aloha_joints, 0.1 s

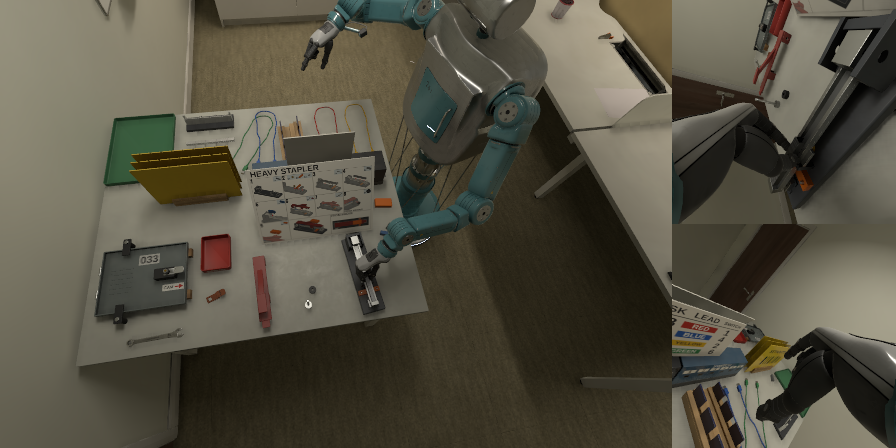R joints 43 60 -18 132 54 -71 32, 481 -246 1202, 40 14 -91, 85 31 42, 56, tips 15 -2 125, 15 96 125, 6 43 74. L joints 28 31 -10 82 13 -63 -10, 571 438 915, 6 42 -91, -99 15 0, 2, tips 17 -35 124, 16 -58 125, 7 -45 63. Torso joints 389. Base. Camera 829 637 1966, -21 -37 -91, -91 41 5
[0.497, 0.538, -0.175, 1.426, 0.235, -1.093, -0.171, 0.02, 0.017, -0.035, 0.124, 0.016, -0.058, 0.125, 0.007, -0.045, 0.063, 0.751, 1.046, -0.316, 2.303, 0.944, -1.231, 0.553, 0.58, 0.015, -0.002, 0.125, 0.015, 0.096, 0.125, 0.006, 0.043, 0.074, 0.389, 0.000, 0.000, 0.000]

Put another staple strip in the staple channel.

[0.497, 0.537, -0.175, 1.425, 0.235, -1.093, -0.171, 0.00, 0.017, -0.036, 0.124, 0.017, -0.058, 0.125, 0.007, -0.044, 0.063, 0.752, 1.045, -0.316, 2.302, 0.944, -1.232, 0.553, 0.58, 0.015, -0.001, 0.125, 0.015, 0.095, 0.125, 0.006, 0.043, 0.074, 0.389, 0.000, 0.000, 0.000]
